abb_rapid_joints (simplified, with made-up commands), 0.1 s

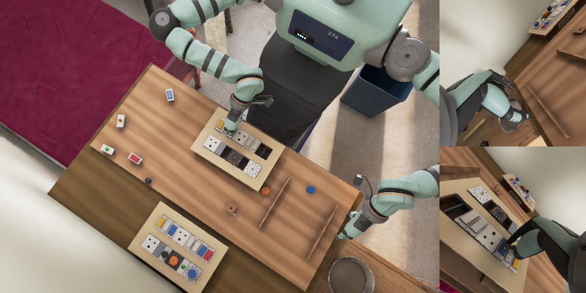R joints 82 50 -80 130 77 -107 134, 424 -80 98, 1 0 -100, 100 1 1, 0, tips 13 33 103, 15 44 104, 5 37 60. L joints 69 92 -63 113 88 -64 65, 512 351 170, 0 0 -100, -100 1 0, 36, tips 13 -6 104, 13 -73 105, 5 -37 63. Torso joints 257. Base. Camera 708 57 1107, -20 -13 -97, -55 83 0
T_ROB_R: MoveAbsJ [81.8,50.2,-79.6,130.0,77.1,-106.9,134.0], v10, fine, tool0;
T_ROB_R: g_MoveTo 0.0;
T_ROB_R: Set_thumb [13.4,32.7,102.8];
T_ROB_R: Set_index [14.6,43.5,103.5];
T_ROB_R: Set_middle [5.5,36.6,60.2];
T_ROB_L: MoveAbsJ [68.8,92.1,-63.1,113.3,87.6,-63.7,65.2], v10, fine, tool0;
T_ROB_L: g_MoveTo 36.5;
T_ROB_L: Set_thumb [12.8,-5.7,104.1];
T_ROB_L: Set_index [12.7,-73.0,104.9];
T_ROB_L: Set_middle [5.4,-36.5,62.5];
Set_torso [256.9];
Set_base [0.0,0.0,0.0];

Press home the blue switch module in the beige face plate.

T_ROB_R: MoveAbsJ [81.3,50.0,-79.8,129.9,76.5,-106.8,134.0], v20, fine, tool0;
T_ROB_R: g_MoveTo 2.1;
T_ROB_R: Set_thumb [13.2,28.3,104.4];
T_ROB_R: Set_index [12.6,50.0,105.2];
T_ROB_R: Set_middle [5.5,36.8,62.2];
T_ROB_L: g_MoveTo 36.3;
T_ROB_L: Set_thumb [13.0,-5.6,104.1];
T_ROB_L: Set_index [12.6,-73.1,104.9];
T_ROB_L: Set_middle [4.6,-36.5,62.6];
Set_base [0.0,0.1,0.0];
